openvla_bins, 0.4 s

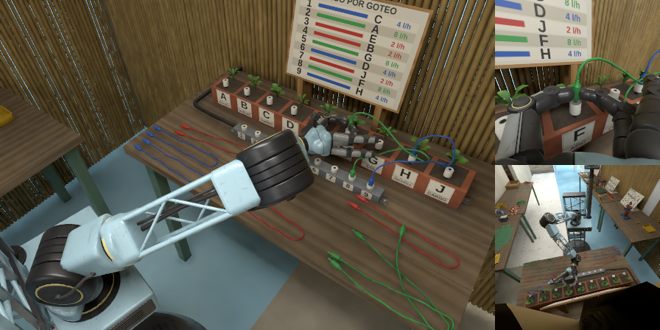R 333 -129 1224, 90 -36 25, 43 63 -65, 6, tips 0 -17 158, 30 117 164, 0 12 161, -30 116 164. Base. Camera 953, -6 -69 -72

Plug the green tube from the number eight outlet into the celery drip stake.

128 133 132 128 128 128 0 128 130 126 128 125 130 128 125 126 128 128 128 128 128 128
